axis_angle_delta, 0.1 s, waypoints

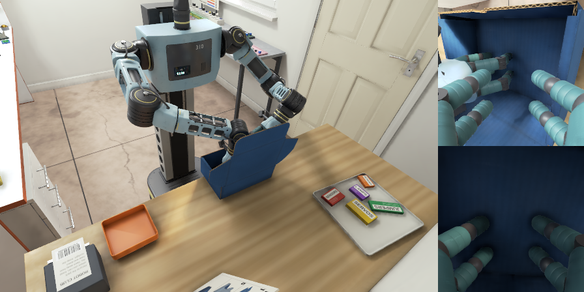R 491 -18 798, 0 0 -100, -9 100 0, 41, tips 19 -29 131, 19 28 131, -19 27 131, -19 -28 131. L 479 91 892, -3 -60 -80, 3 80 -60, 39, tips 18 28 131, 19 -28 131, -19 -28 131, -19 28 131. Base. Camera 982 -432 1513, -62 43 -66, 53 85 5

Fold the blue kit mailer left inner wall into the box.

right position: -0.1 -0.1 -0.8; rotation: -0.21 -0.48 0.85 0.5; gripper: 2.6; thumb: 0.0 0.3 0.0; index: 0.0 -0.4 0.0; middle: 0.0 0.2 0.1; ring: 0.0 0.1 0.0
left position: 0.1 0.0 -1.1; rotation: -0.97 -0.21 0.14 0.4; gripper: 4.0; thumb: 0.0 0.0 0.0; index: 0.0 0.0 0.0; middle: 0.0 0.0 0.0; ring: 0.0 0.0 0.0
base: -0.1 0.0 0.0
